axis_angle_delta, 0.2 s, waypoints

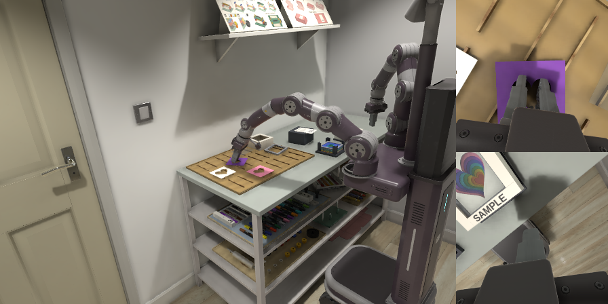R 270 -372 914, 9 -5 -99, -48 -88 0, 0. L 668 325 829, 39 15 -91, 36 -93 0, 18. Base. Camera -434 1260 1445, 72 -58 -37, -65 -75 -8

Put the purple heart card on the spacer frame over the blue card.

right position: 0.0 0.0 0.0
left position: 0.1 -0.1 -0.1; rotation: 0.05 0.00 1.00 6.7
